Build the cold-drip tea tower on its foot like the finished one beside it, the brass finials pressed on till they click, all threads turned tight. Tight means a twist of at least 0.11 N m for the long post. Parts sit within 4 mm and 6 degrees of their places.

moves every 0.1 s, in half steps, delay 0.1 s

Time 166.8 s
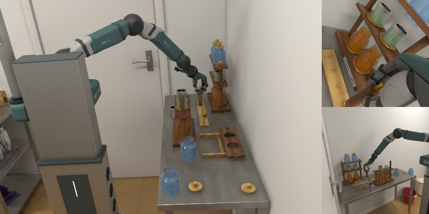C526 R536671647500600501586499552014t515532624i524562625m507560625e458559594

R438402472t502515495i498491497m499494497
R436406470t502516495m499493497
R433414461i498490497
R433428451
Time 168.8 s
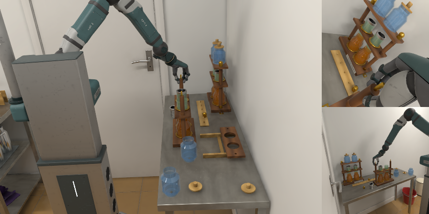C526 R512650629501600504588498547013t515532624i524562626m506559625e441529583

hold
hold
Rt500508498i499495499m500497499
R500500500t500501500i499500500m499500500
R500498500t500498500i500502500m499502500
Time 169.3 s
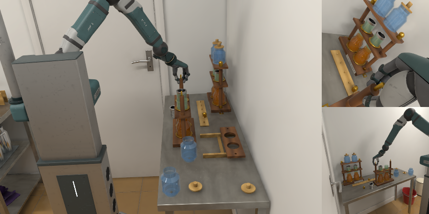C526 R512650629501600504588498547015t515531624i524563626m506560625e441529583

R500494500t500496500i500504500m500504500
R500468500t500490500i500510500m500512500
R500442502t500479500i500521500m500523500
R495446505t500479500i500520499m500522500
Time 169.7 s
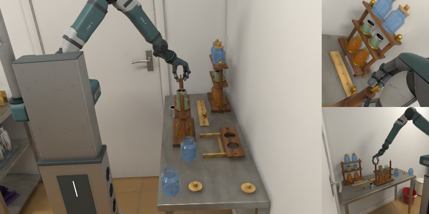C526 R512643629501600504588498547038t515520625i524575626m506573626e438525581

R492474513500498500500i500513499
R487524530500492500500
R481570546498488500500
R475602555498486502500
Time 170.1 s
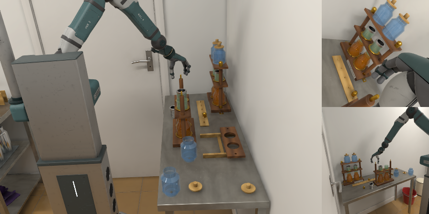C526 R509647635500600504586498551066t515506625i524587625m506587625e439527584

R473614555498486502500
R474616553498486500500
R476618551498486500500
R478618547498488500500
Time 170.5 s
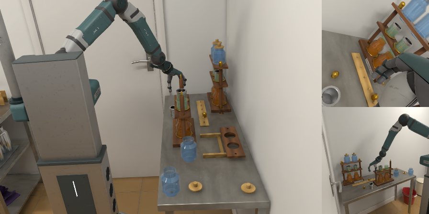C526 R504672646499600501580500560066t515506625i524587625m506587625e447544597

R479614543498488500500
R483596534500490498500
R486570524500494498500
R492536513
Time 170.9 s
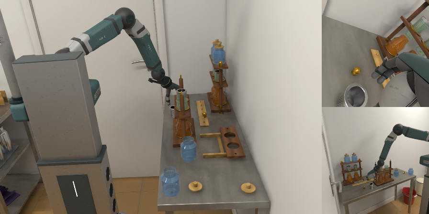C526 R501693653500600500576500565066t515506625i524587625m506587625e451561605

R497512504
hold
hold
R500516500
